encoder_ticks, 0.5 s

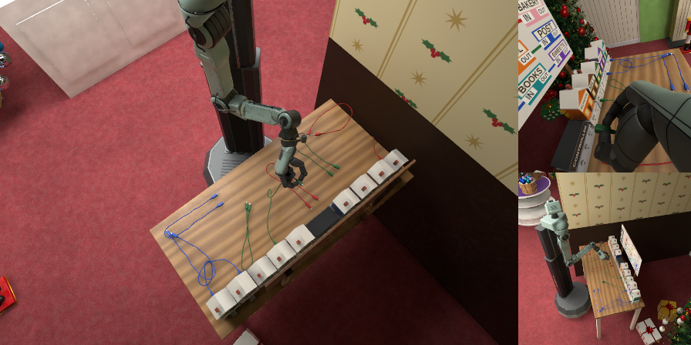R joints -62 -6 121 -38 -86 126, 423 340 236, 44 62 -65, 63 -73 -27, 0, tips 21 41 129, 24 68 132, 8 54 76, -13 52 67. Torso joints 788. Base. Camera 897 271 1485, -38 -7 -92, -9 99 -4
1347,1979,3425,1614,1071,3479,0,21,41,129,24,68,132,8,54,76,-13,52,67,788,0,0,2048

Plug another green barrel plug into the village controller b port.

1366,2081,3143,1631,1079,3492,0,24,58,120,28,51,120,8,54,76,-13,52,67,788,0,0,2048
